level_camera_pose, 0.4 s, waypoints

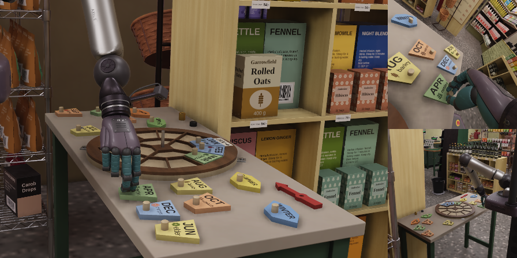R -115 410 1073, 0 100 0, 30 0 -95, 6, tips 15 34 125, 24 55 126, 6 57 125, -10 40 66, -22 39 59. Base. Camera 437, 1 26 97, 100 -5 0
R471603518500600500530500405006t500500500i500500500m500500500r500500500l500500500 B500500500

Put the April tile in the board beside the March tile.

R475590526502600500508500400000t501510497i499493498m500497498r500500495l501500497
